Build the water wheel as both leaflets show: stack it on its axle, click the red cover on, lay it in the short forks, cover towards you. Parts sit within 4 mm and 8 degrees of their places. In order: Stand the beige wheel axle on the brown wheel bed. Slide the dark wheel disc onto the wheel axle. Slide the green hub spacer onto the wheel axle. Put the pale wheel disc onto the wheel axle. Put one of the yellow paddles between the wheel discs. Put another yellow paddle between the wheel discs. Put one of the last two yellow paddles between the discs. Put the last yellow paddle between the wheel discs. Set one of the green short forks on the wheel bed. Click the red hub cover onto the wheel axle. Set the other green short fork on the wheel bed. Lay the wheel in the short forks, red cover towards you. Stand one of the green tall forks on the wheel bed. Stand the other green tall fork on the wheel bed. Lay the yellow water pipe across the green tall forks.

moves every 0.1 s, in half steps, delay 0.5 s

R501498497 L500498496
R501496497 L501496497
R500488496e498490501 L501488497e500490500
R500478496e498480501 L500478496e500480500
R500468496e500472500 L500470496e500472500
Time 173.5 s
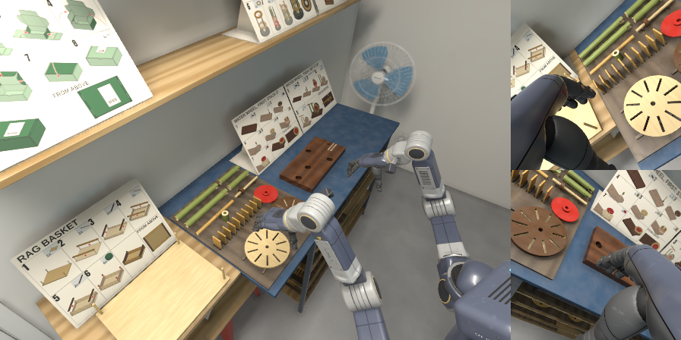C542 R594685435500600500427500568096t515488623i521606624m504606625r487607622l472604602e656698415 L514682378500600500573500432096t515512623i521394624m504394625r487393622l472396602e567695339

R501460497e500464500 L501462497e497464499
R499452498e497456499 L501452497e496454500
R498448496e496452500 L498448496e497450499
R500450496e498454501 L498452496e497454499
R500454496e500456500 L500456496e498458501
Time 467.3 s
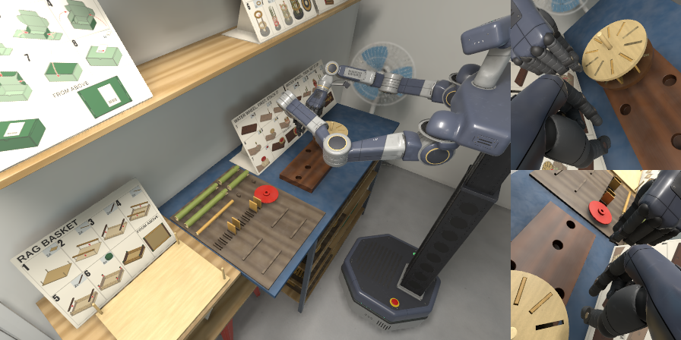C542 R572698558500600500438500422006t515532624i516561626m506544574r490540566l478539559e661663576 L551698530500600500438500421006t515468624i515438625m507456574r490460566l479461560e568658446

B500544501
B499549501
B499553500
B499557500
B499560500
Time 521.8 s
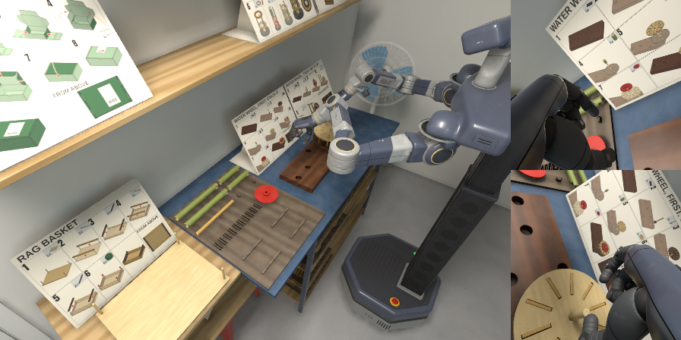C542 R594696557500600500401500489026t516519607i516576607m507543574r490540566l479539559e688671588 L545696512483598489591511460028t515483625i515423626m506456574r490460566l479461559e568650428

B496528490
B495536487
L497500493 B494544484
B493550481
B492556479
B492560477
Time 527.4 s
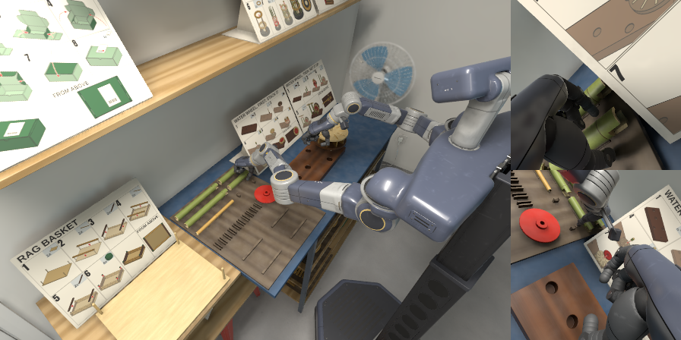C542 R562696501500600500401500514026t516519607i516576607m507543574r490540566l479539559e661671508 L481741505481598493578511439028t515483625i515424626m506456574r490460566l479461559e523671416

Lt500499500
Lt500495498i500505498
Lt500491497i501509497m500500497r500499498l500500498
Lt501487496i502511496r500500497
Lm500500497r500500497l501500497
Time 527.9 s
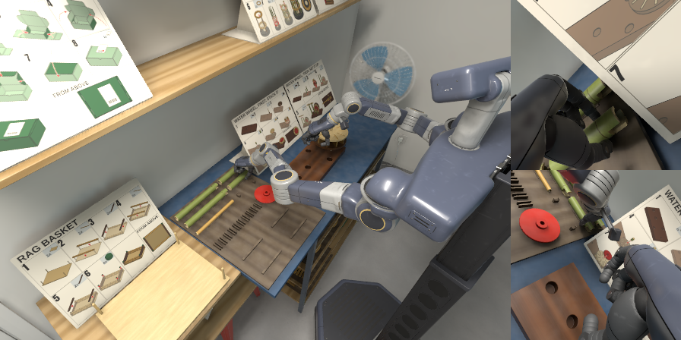C542 R562696501500600500401500514026t516519607i516576607m507543574r490540566l479539559e661671508 L481741505481598493578511439013t515473625i515433626m506456574r490460566l479461559e523671416

Li501511497m500500497r500500497
Lm500500497r500500497l501499498
Lm500500497r500500497l500500498
hold
L501496497m500500497r500500497l500500498
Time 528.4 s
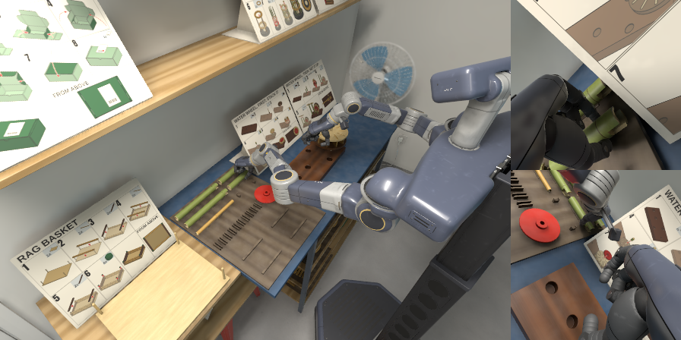C542 R562696501500600500401500514026t516519607i516576607m507543574r490540566l479539559e661671508 L481741505481598493578511439011t515472624i516434625m506456572r490460564l479461557e523671416

L502486499
L503470496
L507452488m500500497r500499498l500499498e481474489
L516436477e471466476
L530434457e462470458
R500500496 L541438438m500499499r499498499l500499499e460476444
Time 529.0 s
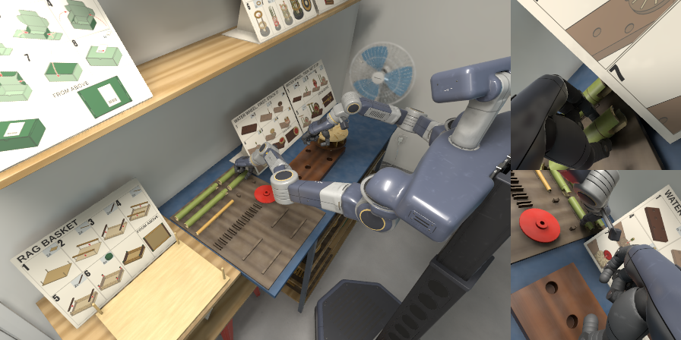C542 R562696501500600500401500514026t516519607i516576607m507543574r490540566l479539559e661671508 L481741505481598493578511439011t515471624i515434625m507456567r490460559l479460554e523671416

R490504494 L548442428e464478438
R477510489 L551444425499500498500e470478441
R454522482 L547444422502500495500e472478431
R432532473 L542446420506500490500e476482425
R420538467 L527452421512502483500
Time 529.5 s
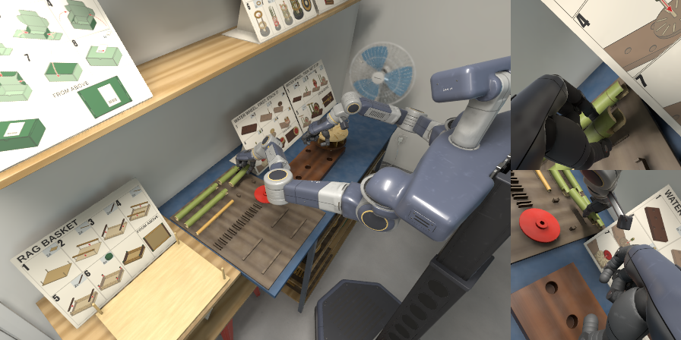C542 R562696502500600500401500514026t516519607i516576607m507543574r490540566l479539559e661671508 L485728500481598493578511439011t515471624i515434625m507456563r491459557l478459551e516665409

R415542465 L513458425518504478500
R412542464 L499468438523504474500
R412542464e417500471 L490478451525506473500e506524402
R412542464e419496465 L485484459525506473500e514526409
R413542466e419500456 L483486459525504473500e520532417
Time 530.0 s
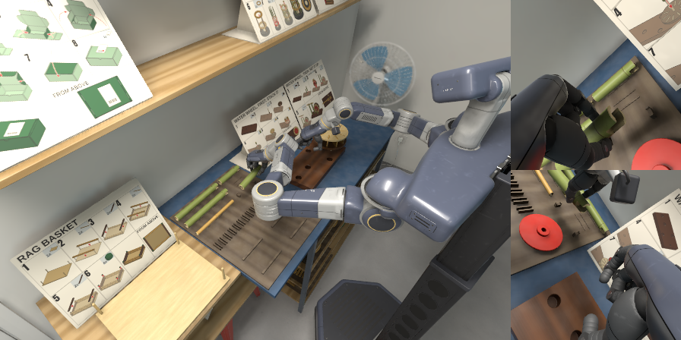C542 R552701498500600500401500514026t516519607i516576607m507543574r490540566l479539559e652672507 L498712480484599497578511439012t515471624i515434625m507455563r490458556l478458551e507659388

R417548466e420504449 L485486459525504473500e527534425
R425552463e427506444 L486486460526504475500e530534433
R443560463501500502500e442510448 L486486460524504475500
R462564467 L484486461524504475500
R480550476 L485488463526504475500
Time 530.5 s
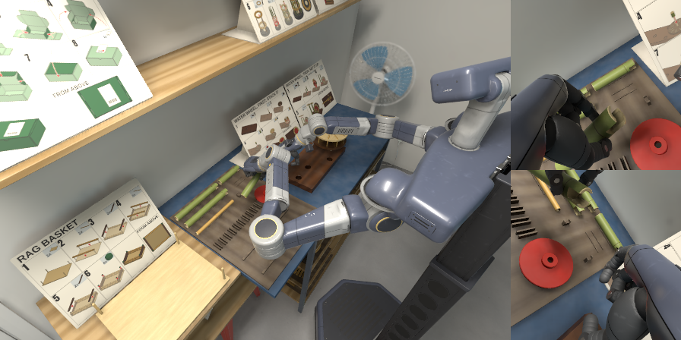C542 R527713488501600500401501514026t516519607i516576607m507543574r490540566l479539559e630672499 L498704465507598518577506437012t515471624i515434625m507455563r490458556l478458551e507664360

R490530485 L486488462526506475500
R498514492 L486488462524506475500t500489497r500499500
L484490461523504474500
L486490460525504473500
L486488462526506475500e525534497
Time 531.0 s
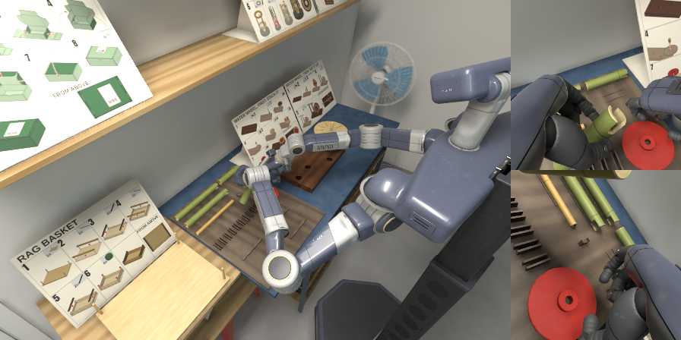C542 R509730478501600500401501514026t516519607i516576607m507543574r490540566l479539559e612675485 L494700454531586540576502435012t515471624i515434625m507455563r490458556l478458551e516673341

L486490462524506475500
L486490462524504475500
L487490464526504475500
L487490464526506475500
L488490466522506476500
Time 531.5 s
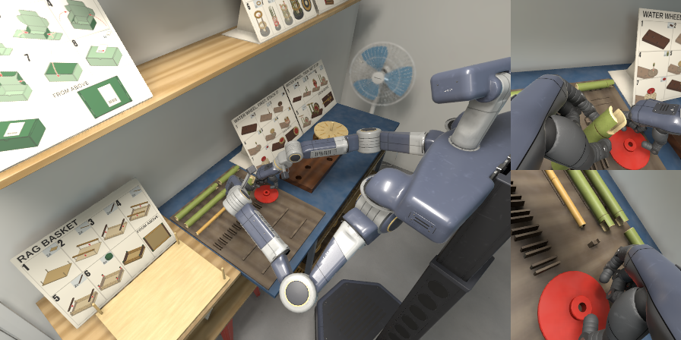C542 R507734476500600500401500514026t516519607i516576607m507543574r490540566l479539559e611676483 L490697444552564557574500432012t515471624i515434625m507455563r490457556l478458551e526686336

L491492471519504480500
L494494478515502484500
L498494487509502491500
L502496495503502496500
hold
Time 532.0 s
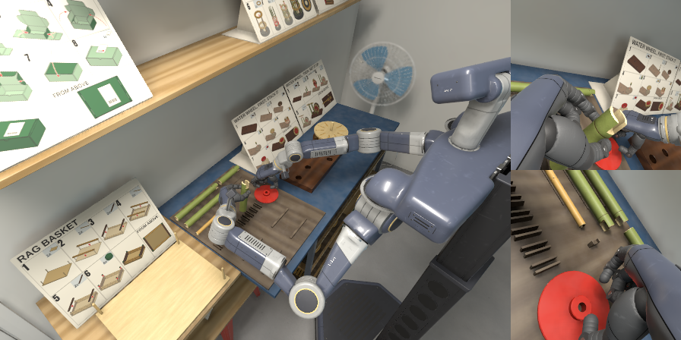C542 R507734476500600500401500514026t516519607i516576607m507543574r490540566l479539559e611676483 L486693434567534566570500429012t515471624i515434625m507455563r490457556l478458551e532694337

L502498499500500500500
Le496494497
hold
hold
hold
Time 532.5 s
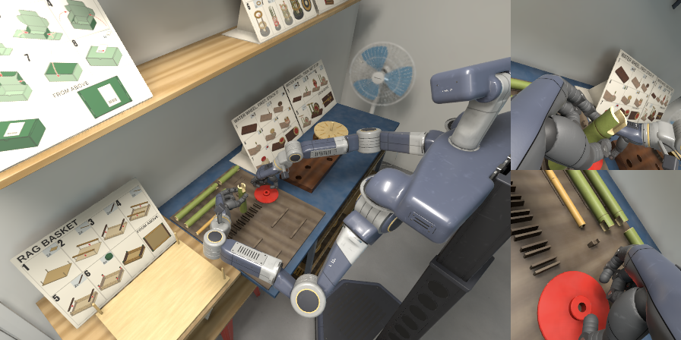C542 R507734476500600500401500514026t516519607i516576607m507543574r490540566l479539559e611676483 L484691429572517567568500427012t515471624i515434625m507455563r490457556l478458551e533697339

hold
R504498500 L505498502
R505498502
L505498502
hold
